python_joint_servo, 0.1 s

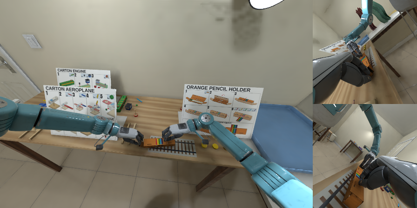R joints 44 25 -44 78 105 -68 -79, 462 -37 55, -6 49 -87, -11 86 50, 2, tips 15 38 125, 21 55 125, 4 55 125. L joints 97 43 -133 96 7 23 59, 443 120 35, 4 -31 -95, -11 94 -31, 2, tips 15 -38 124, 21 -55 125, 4 -55 125. Torso joints 287. Base. Head 3 41. Camera 160 4 570, 75 4 -66, 5 -100 0
right.servo_j([0.764, 0.440, -0.765, 1.356, 1.833, -1.186, -1.377])
right.gripper.move(0.002)
right.move_thumb(0.015, 0.038, 0.125)
right.move_index(0.021, 0.055, 0.125)
right.move_middle(0.004, 0.055, 0.125)
left.servo_j([1.699, 0.749, -2.328, 1.679, 0.114, 0.398, 1.032])
left.gripper.move(0.002)
left.move_thumb(0.015, -0.038, 0.124)
left.move_index(0.021, -0.055, 0.125)
left.move_middle(0.004, -0.055, 0.125)
torso.move(0.287)
base.move(0.000, 0.000, 0.000)
head.move(0.050, 0.720)

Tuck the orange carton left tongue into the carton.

right.servo_j([0.762, 0.436, -0.766, 1.349, 1.833, -1.186, -1.383])
right.gripper.move(0.007)
right.move_thumb(0.014, 0.033, 0.126)
left.servo_j([1.552, 0.803, -2.187, 1.612, 0.148, 0.507, 0.923])
left.gripper.move(0.003)
left.move_index(0.022, -0.055, 0.125)
